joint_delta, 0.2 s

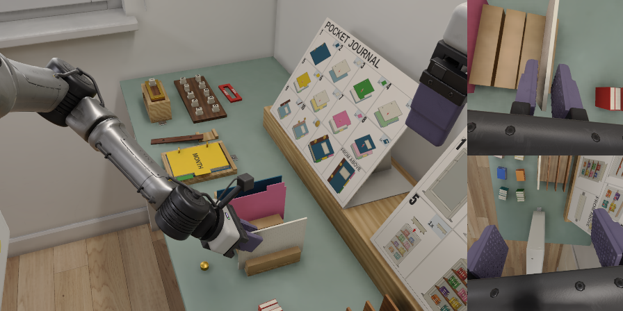R joints 102 10 -81 77 -77 97 -38, 544 33 543, -2 13 -99, 95 30 2, 94. L joints 21 59 -69 116 -11 -55 -93, 428 297 99, 74 2 -67, 3 -100 0, 19. Torso joints 530. Base. Camera 229 -244 768, 23 75 -62, 96 -30 0

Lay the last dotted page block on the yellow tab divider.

L499501500501499500501481
